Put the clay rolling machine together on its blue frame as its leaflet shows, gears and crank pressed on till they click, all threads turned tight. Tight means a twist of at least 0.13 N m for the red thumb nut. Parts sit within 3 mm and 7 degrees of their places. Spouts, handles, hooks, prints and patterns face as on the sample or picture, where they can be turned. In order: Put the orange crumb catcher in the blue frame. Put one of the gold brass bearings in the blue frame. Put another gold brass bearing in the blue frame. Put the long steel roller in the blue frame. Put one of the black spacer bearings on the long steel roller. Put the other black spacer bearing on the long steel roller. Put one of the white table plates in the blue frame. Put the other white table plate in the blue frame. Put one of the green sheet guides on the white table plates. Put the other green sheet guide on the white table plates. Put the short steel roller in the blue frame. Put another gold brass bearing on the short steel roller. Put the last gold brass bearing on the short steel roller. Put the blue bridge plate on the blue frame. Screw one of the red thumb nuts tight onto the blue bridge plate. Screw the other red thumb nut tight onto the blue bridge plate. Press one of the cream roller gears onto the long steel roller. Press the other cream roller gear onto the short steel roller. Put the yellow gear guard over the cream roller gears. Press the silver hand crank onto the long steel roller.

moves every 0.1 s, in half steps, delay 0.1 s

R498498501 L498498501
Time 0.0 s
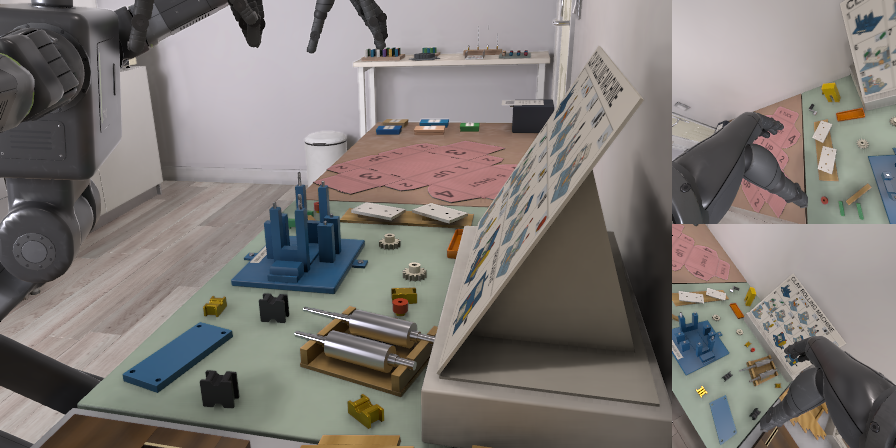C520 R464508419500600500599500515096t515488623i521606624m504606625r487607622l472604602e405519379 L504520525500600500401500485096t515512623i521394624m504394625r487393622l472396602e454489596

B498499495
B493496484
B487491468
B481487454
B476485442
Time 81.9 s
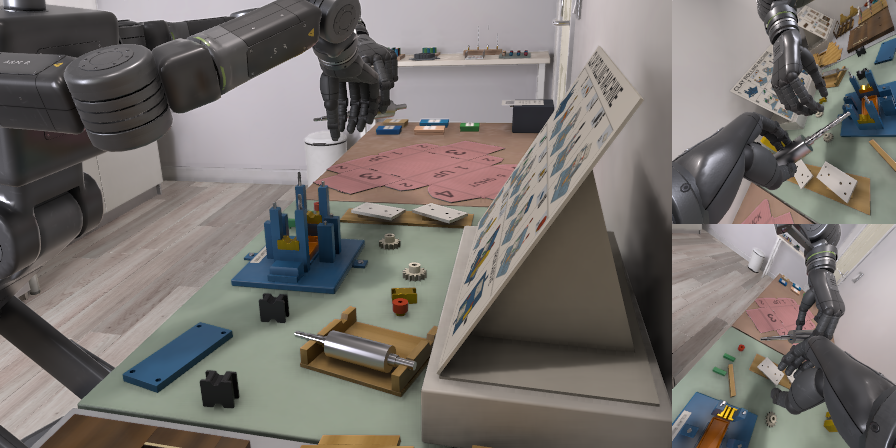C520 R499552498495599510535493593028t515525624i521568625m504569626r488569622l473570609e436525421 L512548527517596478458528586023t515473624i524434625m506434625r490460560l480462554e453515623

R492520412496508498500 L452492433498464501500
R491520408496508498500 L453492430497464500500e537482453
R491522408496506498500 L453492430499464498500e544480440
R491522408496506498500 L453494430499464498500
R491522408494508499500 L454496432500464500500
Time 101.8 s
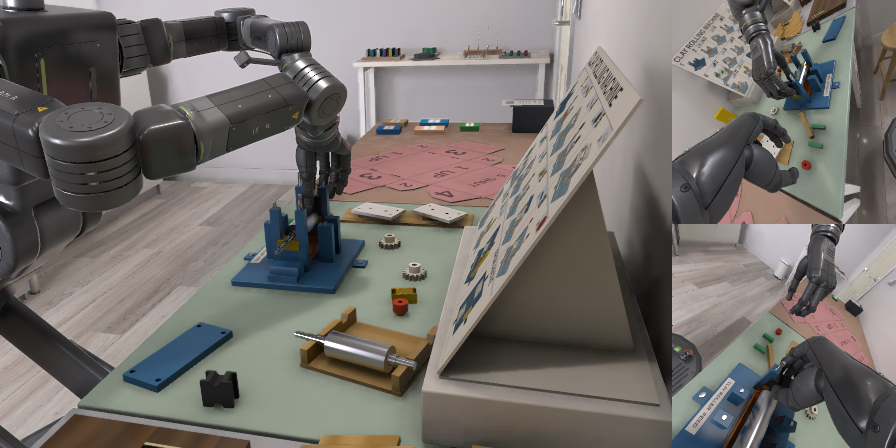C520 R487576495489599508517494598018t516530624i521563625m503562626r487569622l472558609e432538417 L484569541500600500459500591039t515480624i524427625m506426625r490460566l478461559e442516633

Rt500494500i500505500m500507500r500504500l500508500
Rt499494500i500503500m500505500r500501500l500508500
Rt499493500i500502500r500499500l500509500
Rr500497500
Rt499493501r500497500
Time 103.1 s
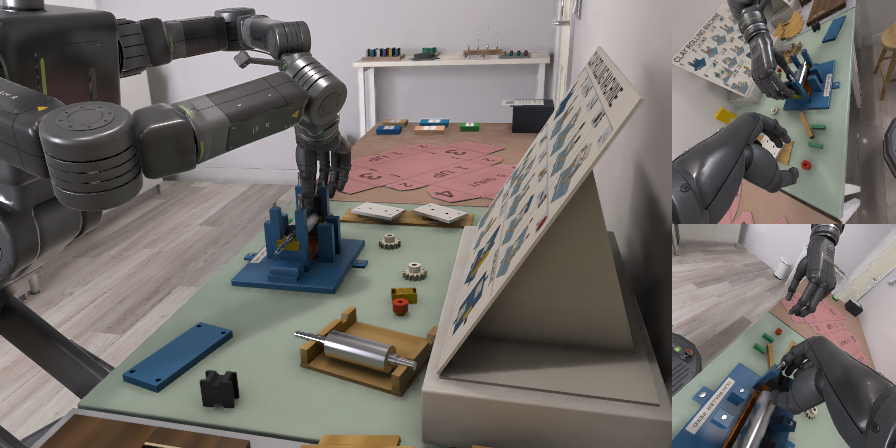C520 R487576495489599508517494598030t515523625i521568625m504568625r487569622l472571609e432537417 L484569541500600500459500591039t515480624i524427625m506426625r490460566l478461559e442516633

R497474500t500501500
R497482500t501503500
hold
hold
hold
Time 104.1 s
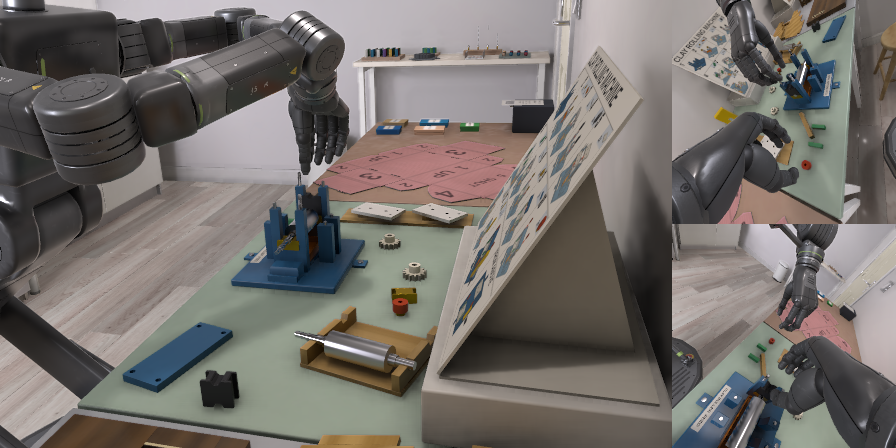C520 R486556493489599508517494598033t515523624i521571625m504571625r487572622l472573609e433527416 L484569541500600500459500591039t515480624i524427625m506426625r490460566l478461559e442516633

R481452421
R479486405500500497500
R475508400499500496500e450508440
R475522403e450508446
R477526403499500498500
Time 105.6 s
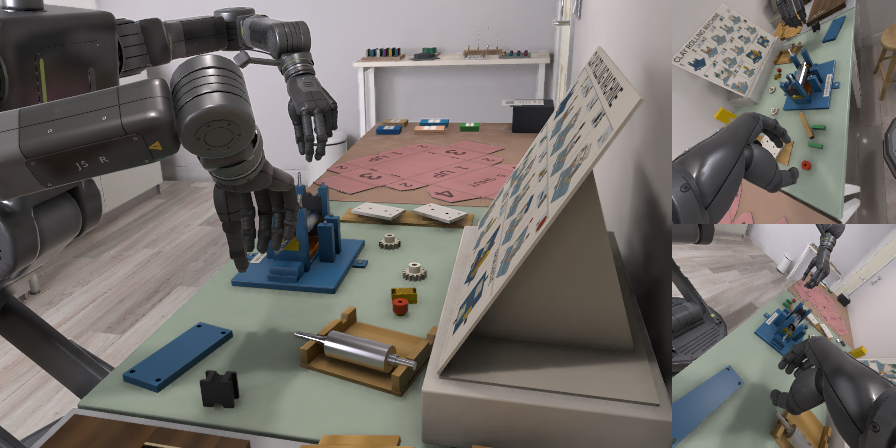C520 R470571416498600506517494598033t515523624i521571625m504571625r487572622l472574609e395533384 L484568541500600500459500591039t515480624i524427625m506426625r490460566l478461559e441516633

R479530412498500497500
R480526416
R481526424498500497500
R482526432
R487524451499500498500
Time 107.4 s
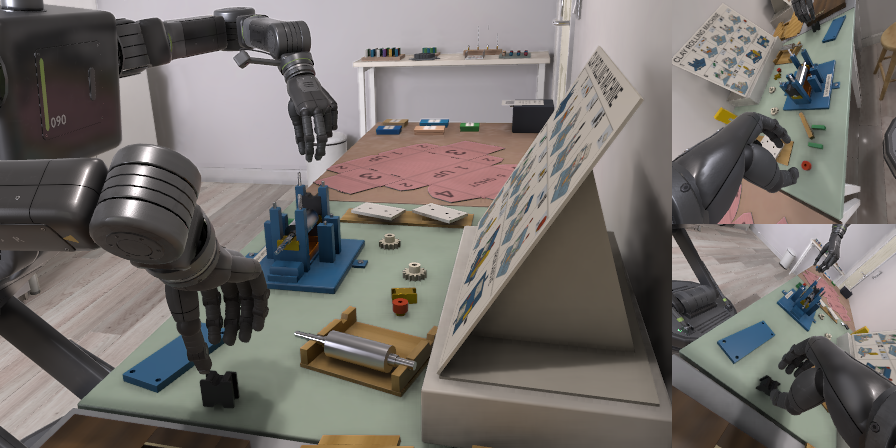C520 R465582391501600505516495599033t515523624i521571625m504571625r487572622l472574609e390536383 L484568541500600500459500591039t515480624i524427625m506426625r490460566l478461559e442516633

R500532503
R498532501
R498526501
R498522501e503502500
R500512500
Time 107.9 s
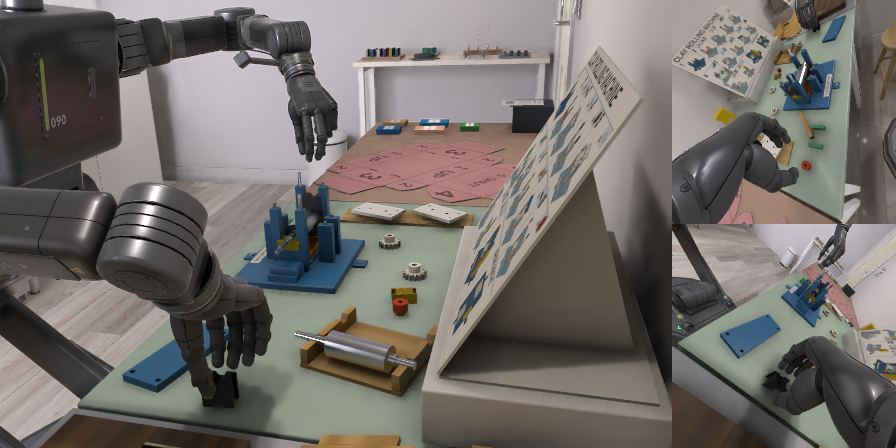C520 R465591391501600505516495599033t515523624i521571625m504571625r487572622l472574609e391538384 L484568541500600500459500591039t515480624i524427625m506426625r490460566l478461559e442516633

hold
hold
hold
Rt500506500i500495500m500496500r500495500l500495500
hold
Rt500506500i500495500m500496500r500495500l500495500
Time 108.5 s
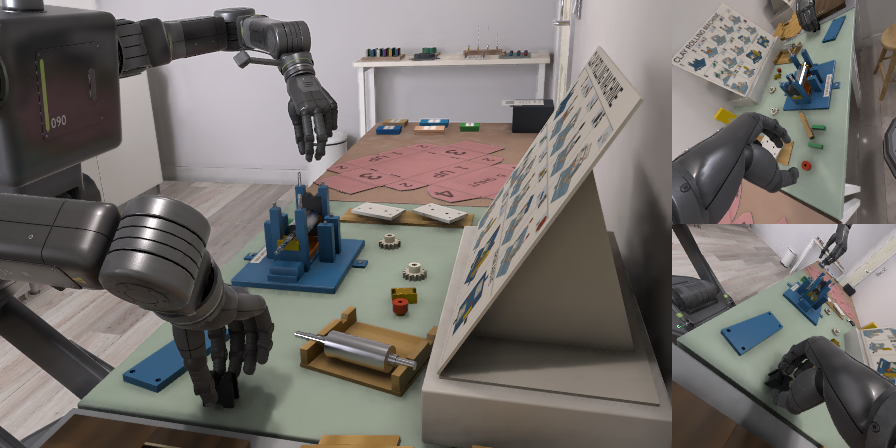C520 R465592391501600505517495599026t515527625i521567625m504568625r487568622l472570609e391538384 L484568541500600500459500591039t515480624i524427625m506426625r490460566l478461559e442517633

Rt500505500i500495500m500496500r500494500l500495500
Rt500504500i500495500m500496500r500495500l501494500
Rt500504500i500495500m500496500r500494500l501494500
Rt500500499i500499500m500496500r500494500l500494500
Rm500495500r500494500l500494500
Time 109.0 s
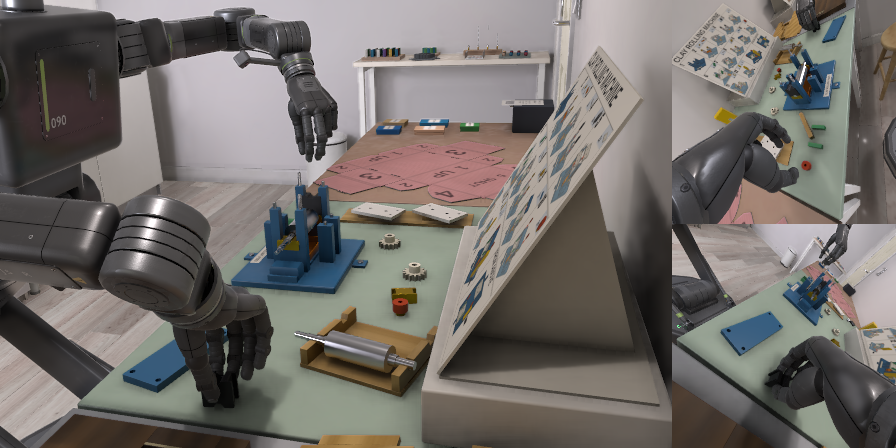C520 R465592391501600505517495599017t515530625i521563626m504563625r487560622l473562609e391538384 L484568541500600500459500591039t515480624i524427625m506426625r490460566l478461559e442517633

Rt501510497i500495498m500499499r500497500l500498500
Rt502519495i500490497m500498499
Rt502525492i499487496m500497498
Ri499487496m500495498
Rt502521492i499486495m500493497l500499500
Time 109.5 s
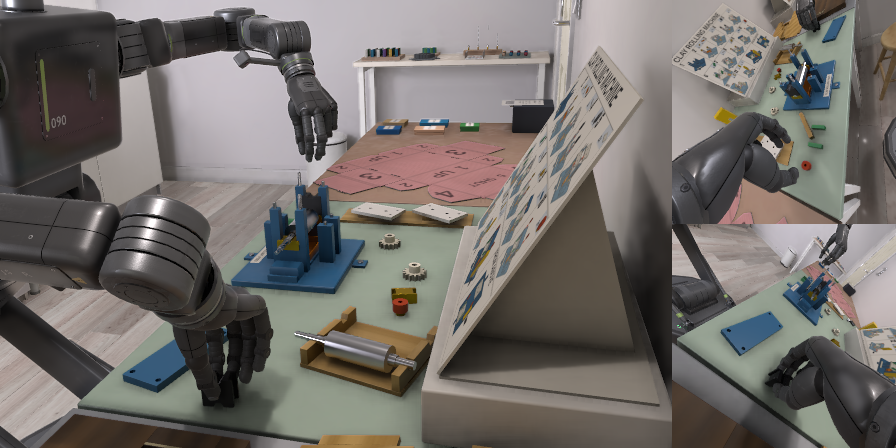C520 R465592391501600505517495599014t515534624i521563626m504564625r487557622l472560610e391538384 L484568541500600500459500591039t515480624i524427625m506426625r490460566l478461559e442517633

hold
hold
Ri500488496r501505499
hold
hold
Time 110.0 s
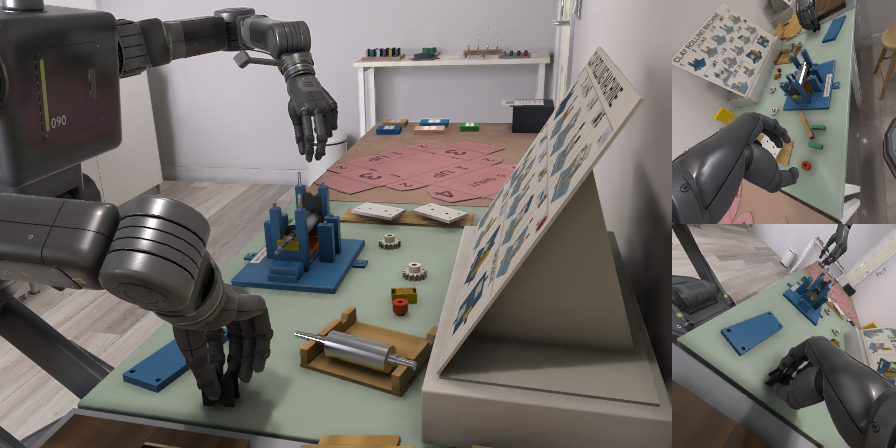C520 R465592391501600505517495599014t515534624i522563626m504564625r488560621l472559609e391538384 L484568541500600500459500591039t515480624i524427625m506426625r490460566l478461559e442517633

Rr500506500
Rr500506500
Rr499506500
hold
hold
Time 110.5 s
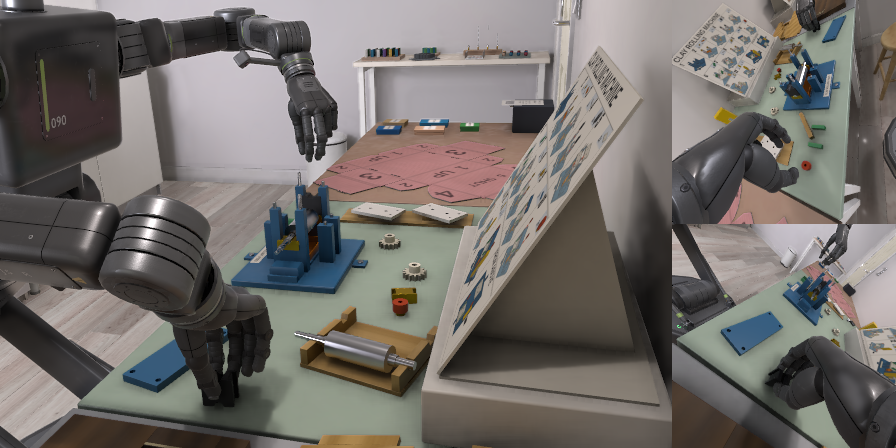C520 R465592391501600505517495599014t515534624i522563626m504564625r487568621l472559609e391538384 L484568541500600500459500591039t515480624i524427625m506426625r490460566l478461559e442517633

hold
R498492501
R497482502
R499472506
R501464514
R504458535500502500500
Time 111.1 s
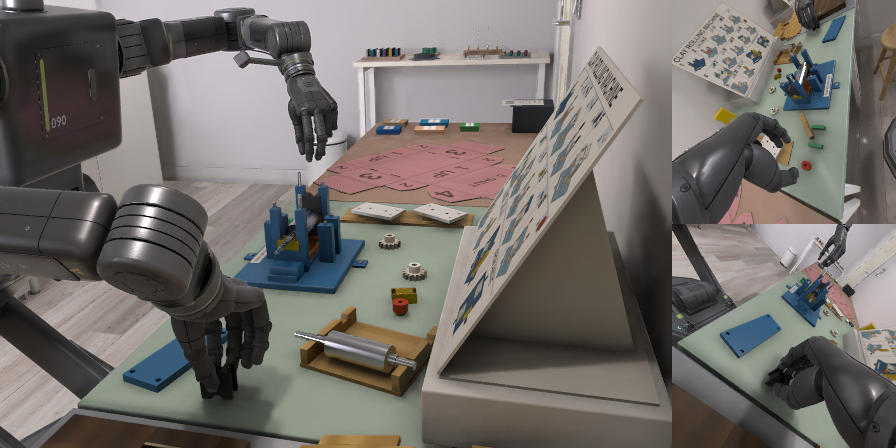C520 R465588391501600505517495599014t515534624i522563626m504564625r487569621l472559609e391537383 L484568541500600500459500591039t515480624i524427625m506426625r490460566l478461559e442517633

R509456554
R512456567500502500500
R512454574500504500500
R513454581e506486501
R513452584502504499500
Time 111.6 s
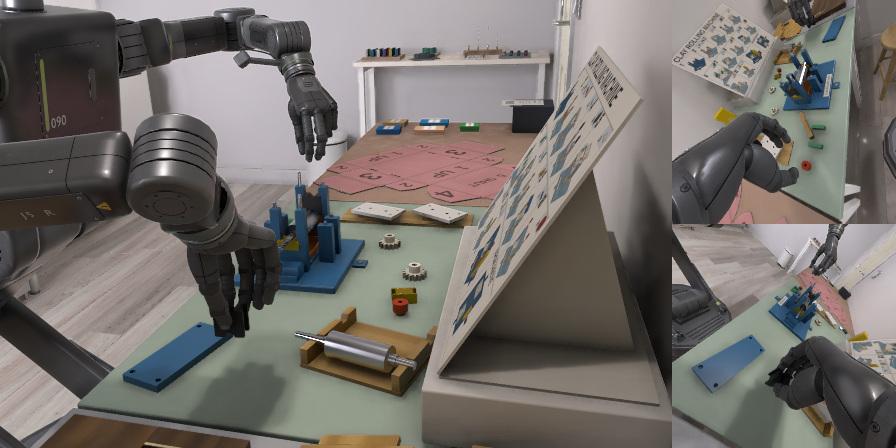C520 R468576408501600504519496598014t515534624i522563626m504564625r487569621l472559609e391534383 L484568541500600500459500591039t515480624i524427625m506426625r490460566l478461559e442516633

R514452586
R515452587500504500500
R515452590500504500500
R515450590502504499500
R515450590502504499500e541482516
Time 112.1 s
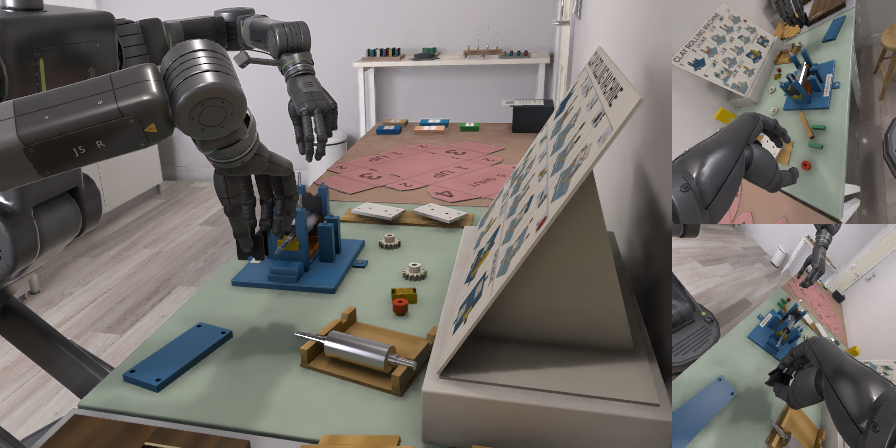C520 R472564432501600504522496597014t515534624i522563626m504564625r487569621l472559609e398532386 L484569541500600500459500591039t515480624i524427625m506426625r490460566l478461559e442516633

R515450590e546478520
R515454590500504500500e550480524
R516462592e551484529
R515476593502504499500e550488532
R514496589502504499500
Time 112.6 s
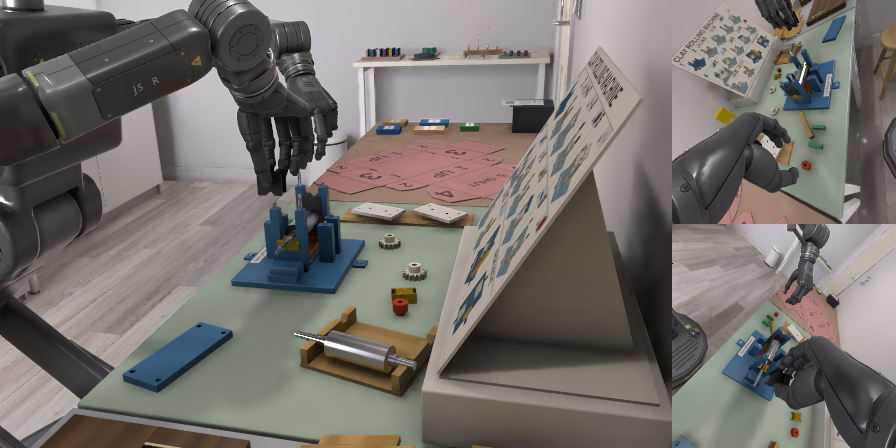C520 R477552457501600504525496597014t515534624i522563626m504564625r487569621l472559609e411526393 L484568541500600500459500591039t515480624i524427625m506426625r490460566l478461559e442516633

R510524561
R502546529500502500500
R499548508
R498534501
R498518497
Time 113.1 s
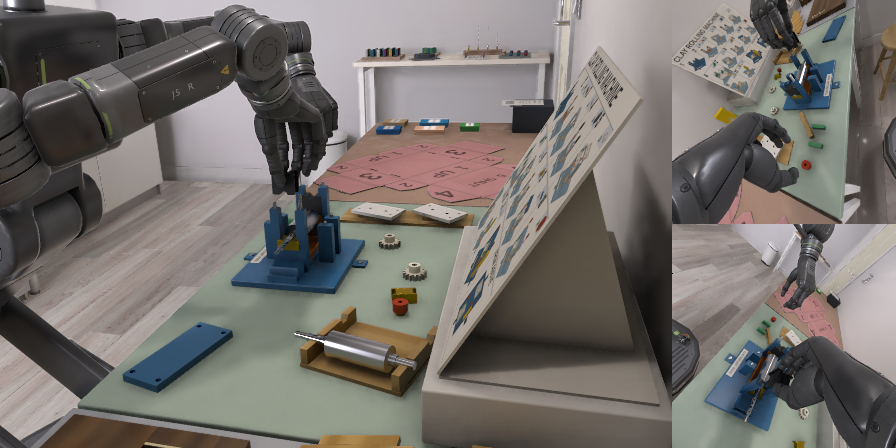C520 R479561468501600504528496596014t515534624i522563626m504564625r487569621l472559609e415531396 L484569541500600500459500591039t515480624i524427625m506426625r490460566l478461559e442516633

hold
hold
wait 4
R498498497
hold
hold
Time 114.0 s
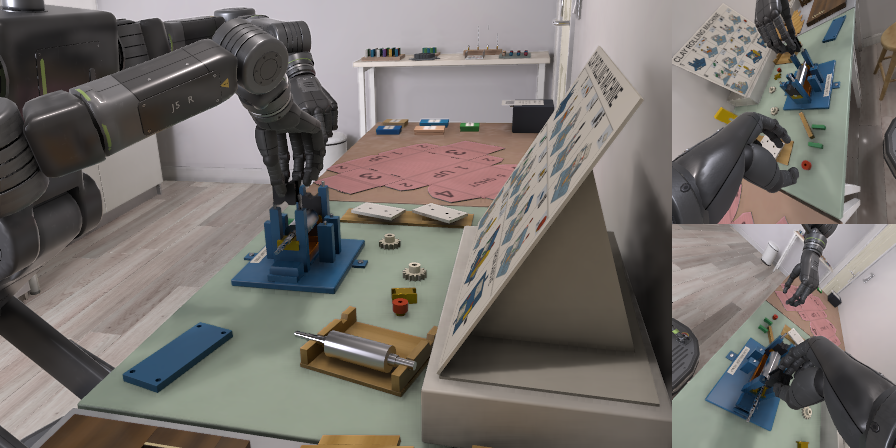C520 R479563468501600504528495596014t515534624i522563626m504564625r487569621l472559609e414532396 L484569541500600500459500591039t515480624i524427625m506426625r490460566l478461559e442516633

hold
R498500497504502499500
R498502494509502498500
R498506494509502498500
R499508498
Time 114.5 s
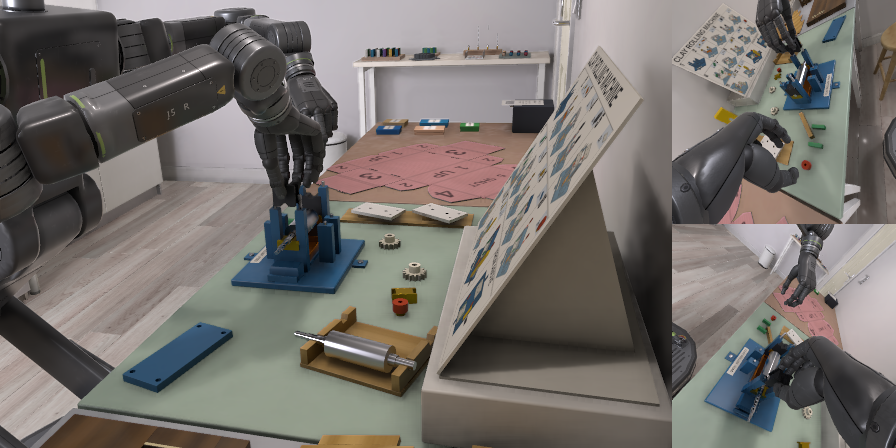C520 R479564467502600509529491595014t515534624i522563626m504564625r487569621l472559609e412534394 L484568541500600500459500591039t515480624i524427625m506426625r490460566l478461559e442516633

R498508501
R498506501
R497502500
R497500500
hold
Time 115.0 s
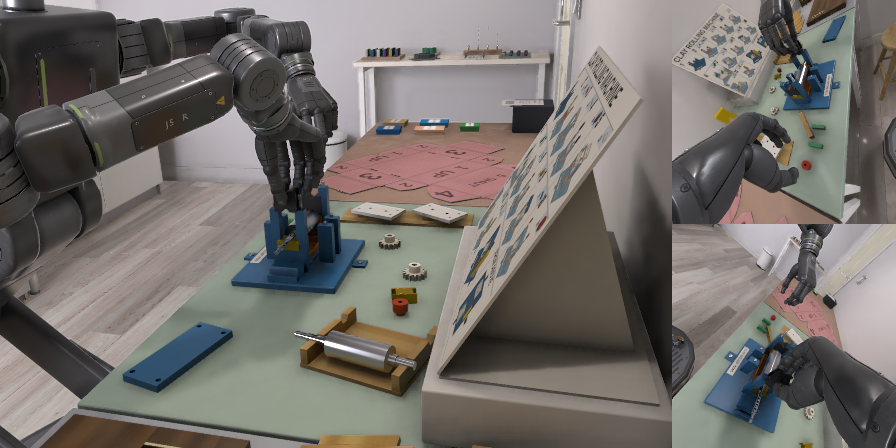C520 R479566467502600509529490595014t515534624i522563626m504564625r487569621l472559609e412535394 L484568541500600500459500591039t515480624i524427625m506426625r490460566l478461559e442516633

hold
R497510500
R497524500
R498534497e494510499
R498538497
R497530500
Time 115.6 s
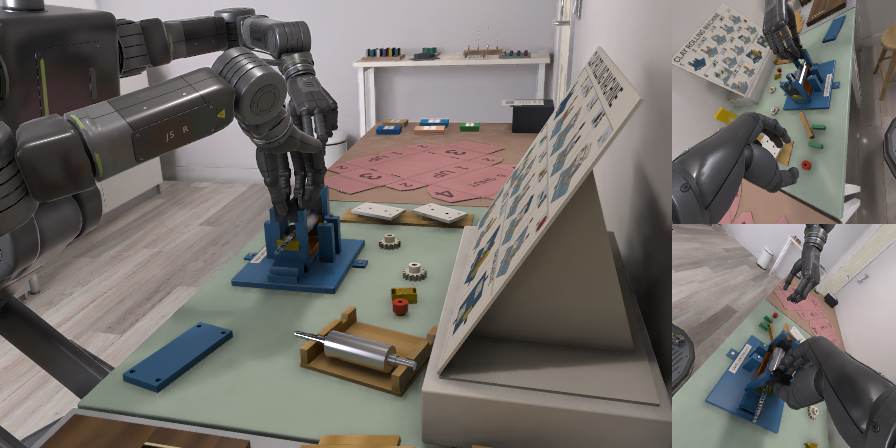C520 R479571467502600509529490595014t515534624i522563626m504564625r487569621l472559609e411537394 L484568541500600500459500591039t515480624i524427625m506426625r490460566l478461559e441516633

R497522500
R499512498
R499508498
R497504500
hold
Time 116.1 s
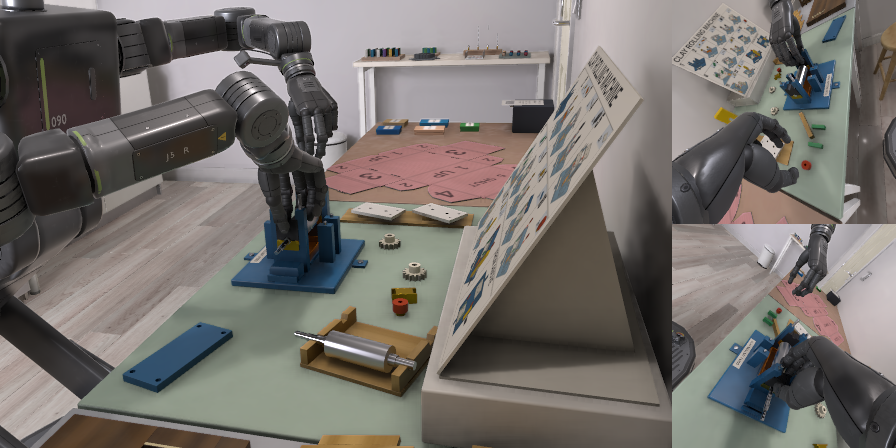C520 R479576467502600509529490595014t515534624i522563626m504564625r487569621l472559609e411539395 L484569541500600500459500591039t515480624i524427625m506426625r490460566l478461559e441516633

hold
Rt502515495i499491497m500494498r500502500
Rt500505498i500497499m500498499r500501500
Rt500499500i500501500m500501500l500501500
Rt500499500i500501500m500501500l500502500
Rt500498500i500502500m500502500r500502500l500503500
Rt500498500i500502500m500502500r500503500l500503500
Rt500493500i500505500m500505500r500506500l500507500
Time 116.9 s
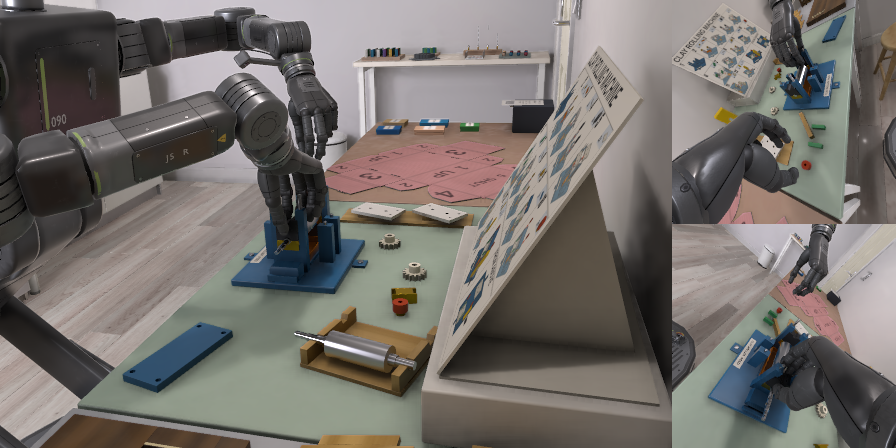C520 R479577467502600509529490595020t514532624i522566626m504567625r487571621l472561609e411539395 L484569541500600500459500591039t515480624i524427625m506426625r490460566l478461559e442516633

Ri500504500m500504500r500504500l500509500
Rm500501500r500501500l500509500
Ri499500500r500498500
Rm500499500r500496500
Rt501499501r500496500
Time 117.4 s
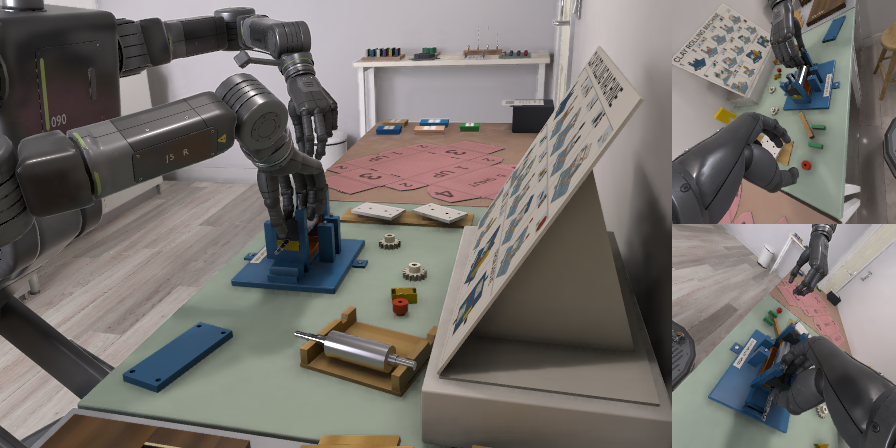C520 R479577467502600509529490595029t514525624i521569626m504569625r487573621l472572610e411539395 L484568541500600500459500591039t515480624i524427625m506426625r490460566l478461559e442516633

Rr500497501
hold
Rr500499500
R499496498 L499496498t500503500i500496500m500497500
R499484498 L505492496500496500500t500509500i500491500m500492500
R497468500 L514488492499492498500t500514500i500486500m500486500
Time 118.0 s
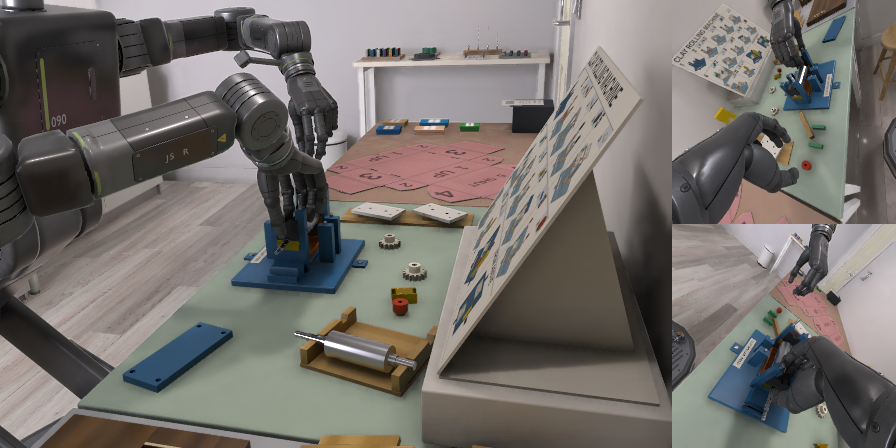C520 R479576467502600509529490595029t515525625i521569626m504569625r487570621l472572610e411539395 L485568541500600500458500591045t515483624i524423625m507423625r490460566l478461559e442516633

R497456500 L531498481499484498500t500517500i500483500m500483500
R496448498 L547514473500476500500t500518500i499483500m500482500
R493440495500502500500 L560528466500470500500t500515500i499487500m500486500
R486438488498504501500 L566532464500468497500i500492500
R467448470498512501500e467468470 L566534464500466497500i500496500
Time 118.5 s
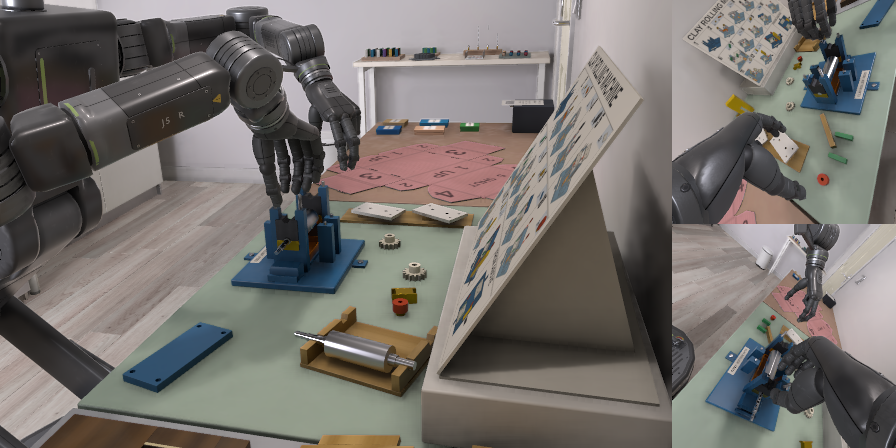C520 R477561466502600509530491595029t515525625i521569626m504569625r487570621l472572610e411533393 L499573533500600500439500579093t515508624i524400626m507400625r490460566l478461559e452517624

R446462451498522501500 L564536465499466498500
R429484436497526502500 L558534467499470498500
R423502431497528502500 L549532472500474497500
R423514431497530502500 L534528481500482497500
R424520433497530502500 L518522491499490498500
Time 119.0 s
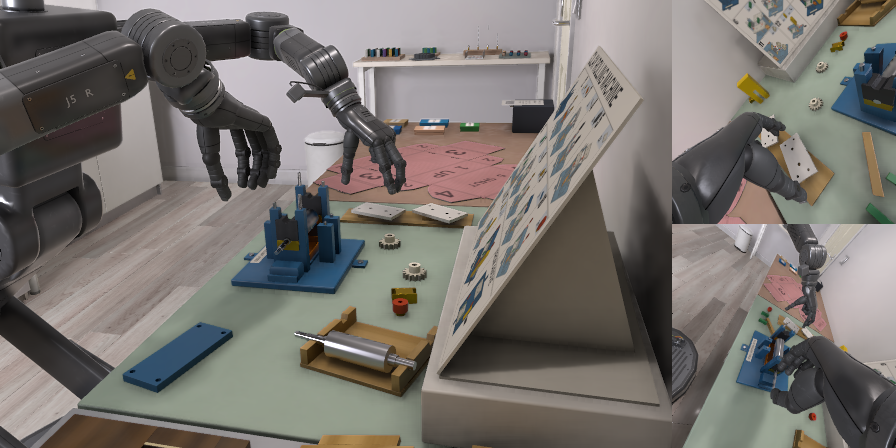C520 R460558449503600506553494585029t515525625i521569626m504569625r487570621l472572610e387528381 L513582525501600500421501561094t515508624i524398626m507399625r490460566l478461559e462521612

R427522436497528502500 L508510497499496498500
R425522434497528502500
R425522434497528502500
R427524436495528504500
R433522441495526504500
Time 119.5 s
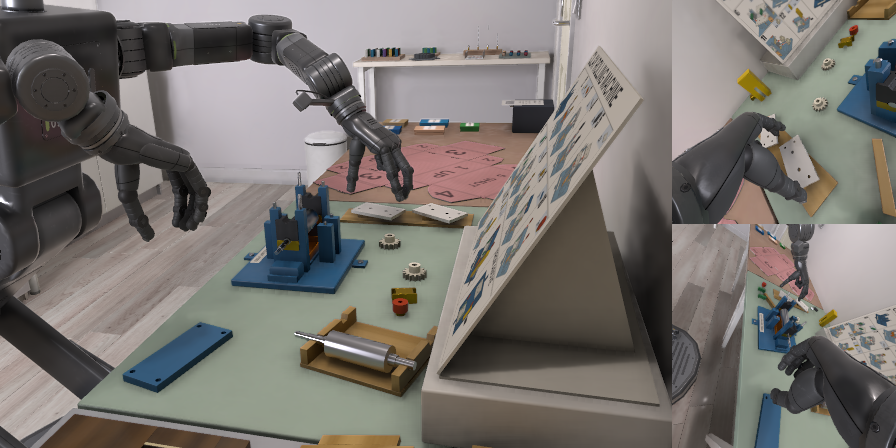C520 R440565431502600502574498567029t515525625i521569626m504569625r487570621l472572610e353522378 L514584525501600499420502559094t515508624i524398626m507399625r490460566l478461559e463522611

R442516449498522504500
R456512461500518503500
R470508475498512501500
R486504488
hold
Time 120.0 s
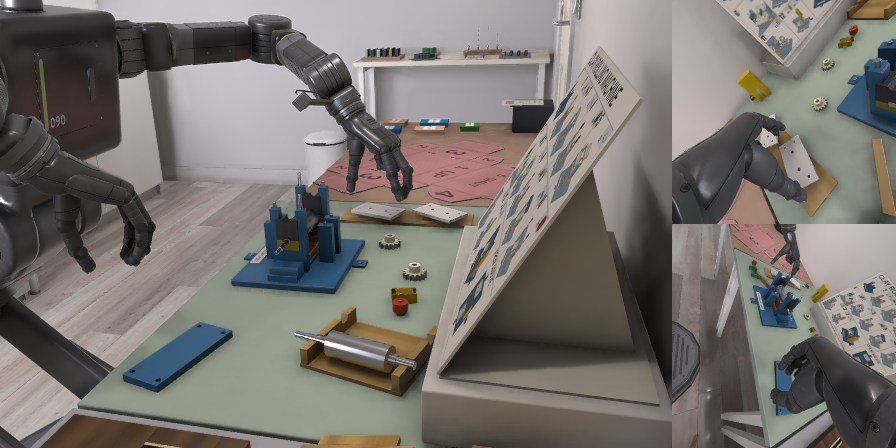C520 R429569421500600500583500556029t515525625i521569626m504569625r487570621l472572610e337516382 L514584525501600499420502559094t515508624i524398626m507399625r490460566l478461559e463522611

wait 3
R500498503 L500498503
hold
R500498503
hold
hold
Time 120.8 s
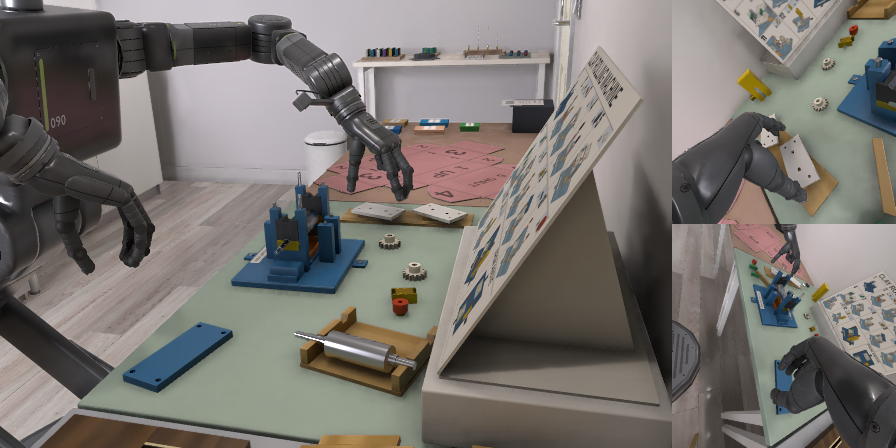C520 R430569421500600500583500556029t515525625i521569626m504569625r487570621l472572610e338516381 L515584525501600499420502559094t515508624i524398626m507399625r490460566l478461559e463522611

L498512501
L500526503e502504496
L501532502
L500530500
L498530501
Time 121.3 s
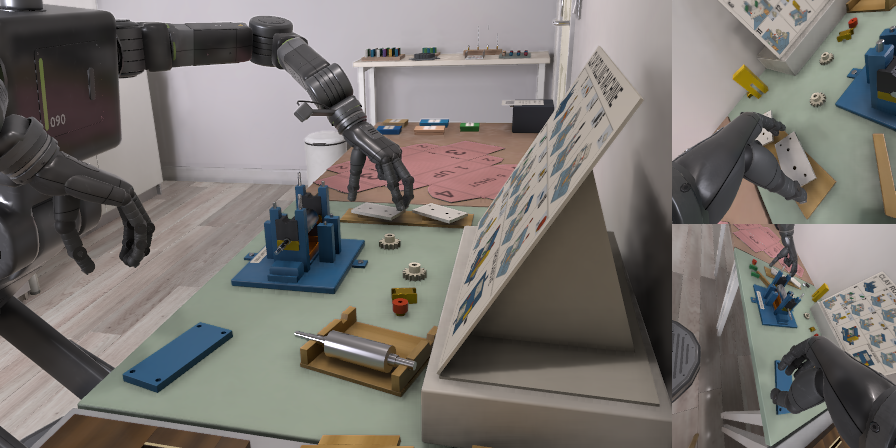C520 R430569421500600500583500556029t515525625i521569626m504569625r487570621l472572610e338516381 L515590525501600499420502559094t515508624i524398626m507399625r490460566l478461559e463524610

L500524503
L498514501
L498502501
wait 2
Lt500495500i500503500m500505500
hold
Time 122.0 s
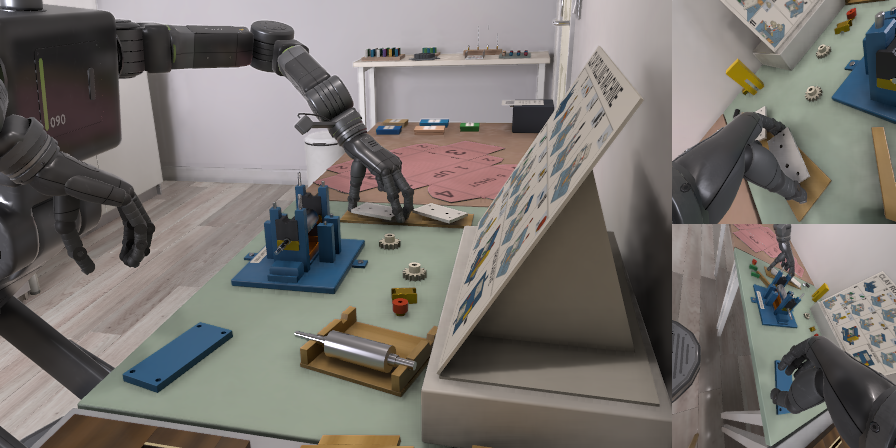C520 R430569421500600500583500556029t515525625i521569626m504569625r487570621l472572610e338516381 L515594525501600499420502559094t515508624i524398626m507399625r490460566l478461559e463525610

Li500503500m500505500
Lt500496500i500503500m500505500
Lt499500500i500504500m500501500
hold
Lt500495501i500499500m500502500
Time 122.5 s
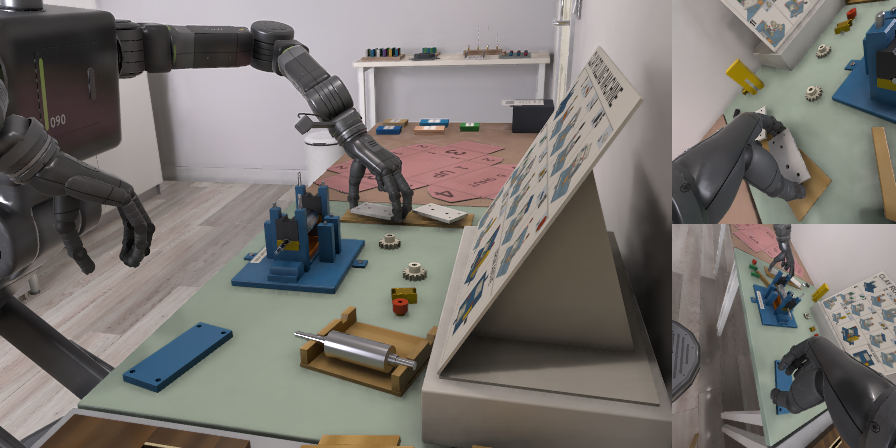C520 R430569421500600500583500556029t515525625i521569626m504569625r487570621l472572610e338516381 L515594525501600499420502559085t515504624i523404626m507404625r490460566l478461559e463525610

Lt501486501i500501500m500506500r500500498l501500499
Lt501479501i500506501m500509500r500500497l501500497
Lt501480501i499509502m500511500
Li499510502m500512500r500500497
Li499510501r500500497l500500498
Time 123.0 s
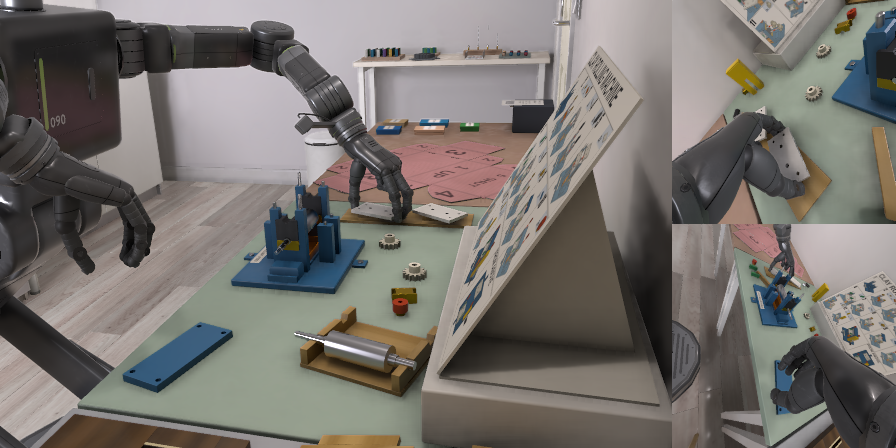C520 R430569421500600500583500556029t515525625i521569626m504569625r487570621l472572610e338516381 L515594525501600499420502559082t515500625i523404626m507404625r491460562l479461556e463525610

Lt501481501l500500498
Lr500500497l500499498
Li500508501l501499498
Lt500480500l502502500
Ll501502501
hold
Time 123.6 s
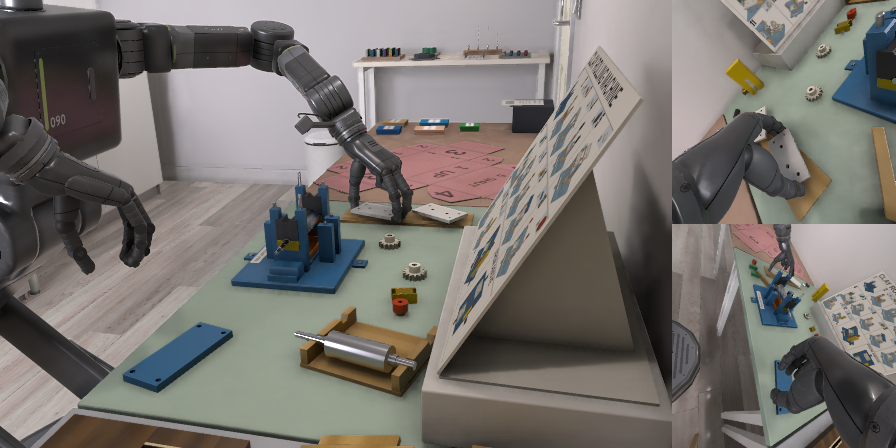C520 R430569421500600500583500556029t515525625i521569626m504569625r487570621l472572610e338516381 L515594525501600499420502559081t516501625i524404626m507405625r491460559l480462554e463525610

Lr499499499l501501501
hold
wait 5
L498492501
L498484501
L500472500
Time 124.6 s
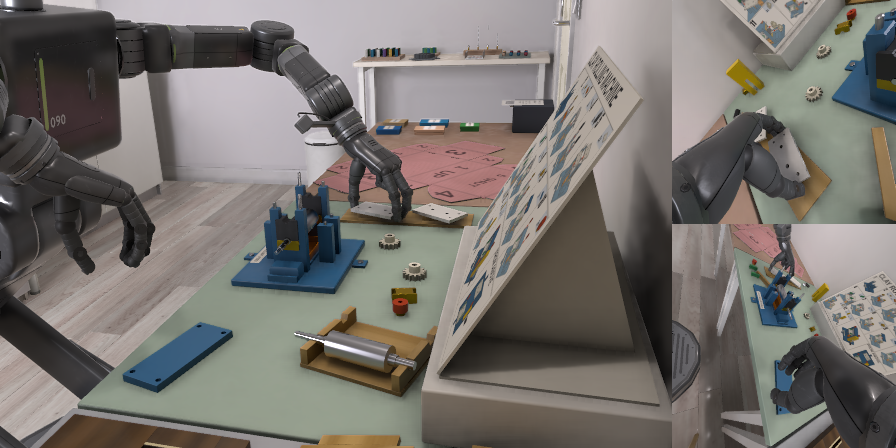C520 R430569421500600500583500556029t515525625i521569626m504569625r487570621l472572610e338516381 L515593525501600499420502559081t516501624i524404626m507405625r490460559l480462555e463525610

L497460500
L492450496500504500500
L486448488500512500500
L476446479500520500500
L465446469500526500500e503470495
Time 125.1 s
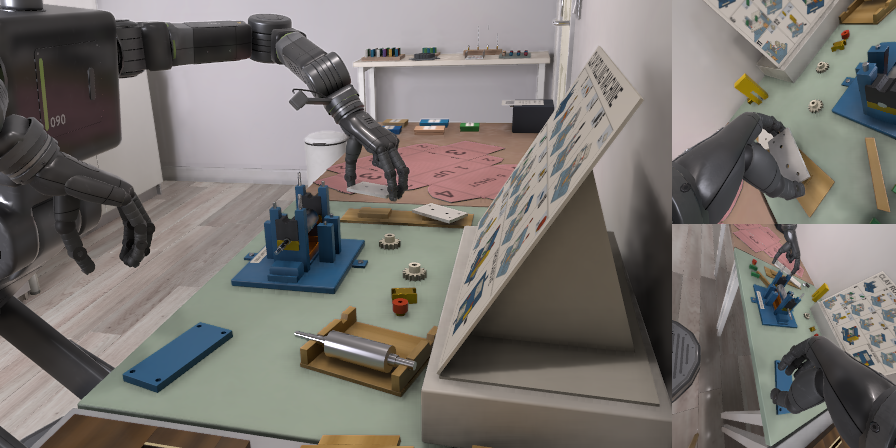C520 R430569421500600500583500556029t515525625i521569626m504569625r487570621l472572610e338516381 L512580522501600499425502566081t515501624i524404626m507405625r490460559l480462555e463520611

L459448464500532500500
L455450459500536500500
L456454461500536500500
L456456461500536500500
L453458460500536500500
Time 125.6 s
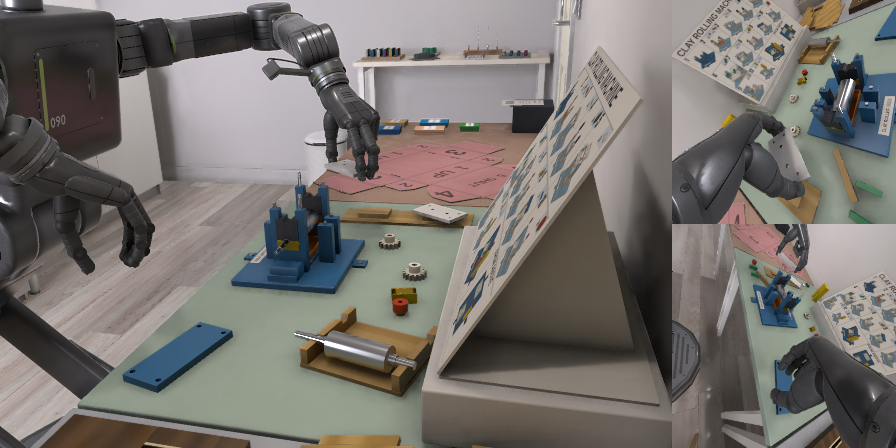C520 R430569421500600500583500556029t515525625i521569626m504569625r487570621l472572610e338516381 L500568511501600499450502587081t515501624i524404626m507405625r490460559l480462555e465514608

L453458460498536501500
L455460459500536503500
L455462459500536500500
L455464459500536500500e514484466
L453464460500536500500e514484463
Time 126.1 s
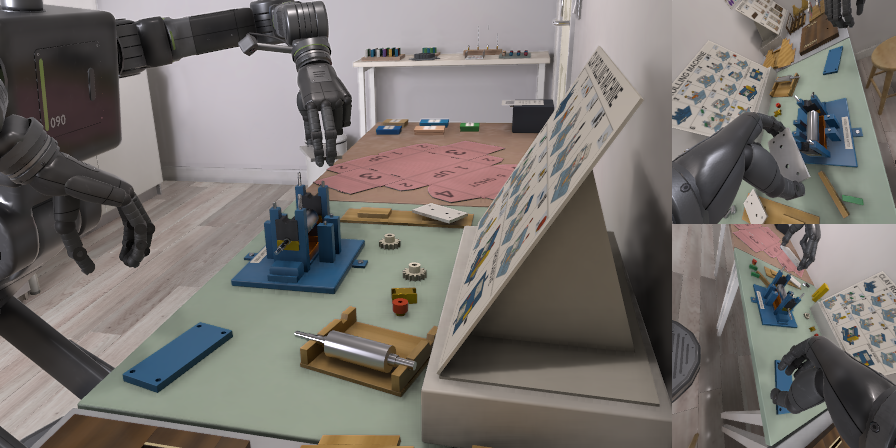C520 R430569421500600500583500556029t515525625i521569626m504569625r487570621l472572610e338516381 L488558500501600499482501598081t515501624i524404626m507405625r490460559l480462555e468511600

L455468462500536500500e514492463
L456478461498536501500e515498460
L456492461498536501500
L456508463500534500500
L462534468500528500500
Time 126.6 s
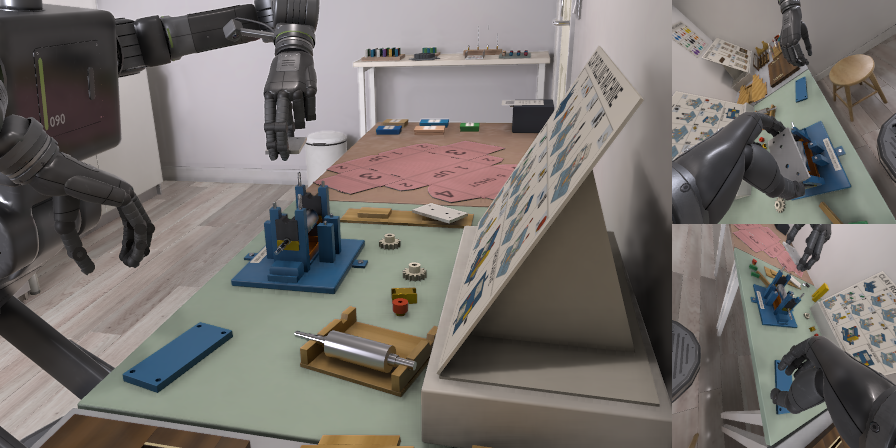C520 R430569421500600500583500556029t515525625i521569626m504569625r487570621l472572610e338516381 L476554488500600499516501599081t515501624i524404626m507405625r490460559l480462555e472511589

L470558475500522500500
L486564488500512500500
L495558497498506501500
L497552502e502522499
L498546504
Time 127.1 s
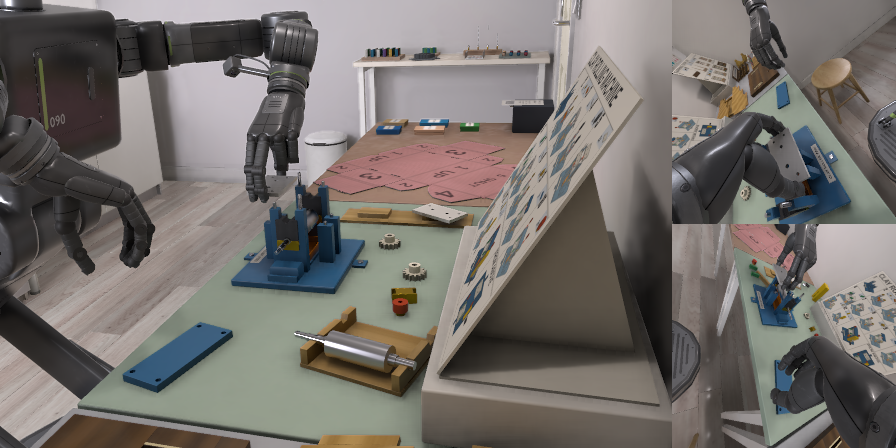C520 R430569421500600500583500556029t515525625i521569626m504569625r487570621l472572610e338516381 L472570484499600499528502596081t515501624i524404626m507405625r490460559l480462555e474520585

L500536503
L498526501
L498514501
hold
hold
